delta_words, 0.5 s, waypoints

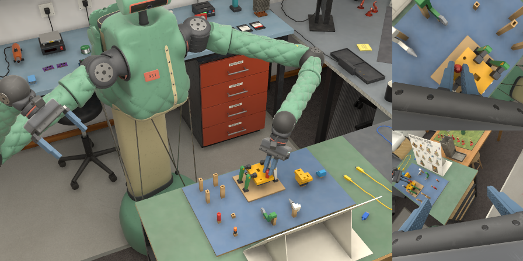R -400 845 971, 68 67 -29, -44 6 -90, 110. L 230 1279 1249, -28 89 -36, -78 0 62, 15. Base. Camera 1395, -3 65 76, 100 4 0

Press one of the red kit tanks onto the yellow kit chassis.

R right 0 tipaway 0 L up 2 ccw 1 open 15 B500500500
